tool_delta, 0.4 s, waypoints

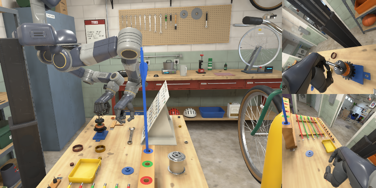R -81 377 881, 16 97 -20, -79 0 -61, 4, tips 18 33 106, 18 61 108, 7 44 74, -10 40 66, -21 39 60. L -231 405 1053, 7 97 -23, 76 10 64, 0, tips 18 -37 106, 19 -53 108, 7 -44 68, -10 -41 61, -22 -40 55. Base. Camera 1393, -1 26 97, 100 3 0

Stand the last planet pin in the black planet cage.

R500500500500499499501t499499500i500499500m500500500r500500499l500500500 L503490506505502520500t501498498i501501498m500500500r500500500l500500500 B500500500
